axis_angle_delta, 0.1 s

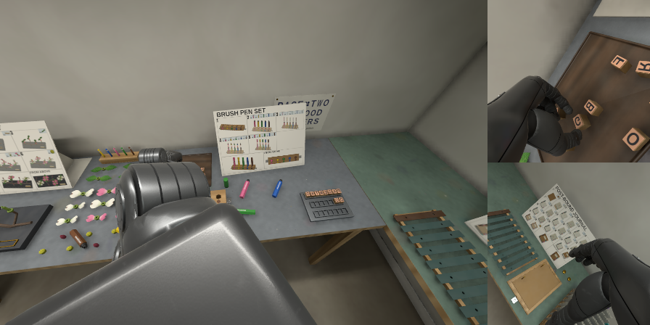R 442 -412 481, 0 0 -100, 100 0 0, 96, tips 15 -12 123, 21 106 124, 4 106 125, -13 107 122, -28 104 102. L 53 666 43, -14 13 -98, -70 -72 0, 14, tips 15 -26 124, 15 -68 125, 7 -43 74, -10 -40 65, -21 -39 60. Base. Head 57 48. Camera 32 65 671, 37 55 -75, 83 -55 0

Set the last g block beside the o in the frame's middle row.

right position: 0.0 0.0 0.0
left position: 0.0 0.0 -1.3; rotation: 0.86 0.32 -0.40 0.1; gripper: 1.5; thumb: 0.0 0.0 0.0; index: 0.0 0.0 0.0; middle: 0.0 0.1 0.0; ring: 0.0 0.0 0.0; little: 0.0 -0.1 0.0
base: 0.0 0.0 0.0
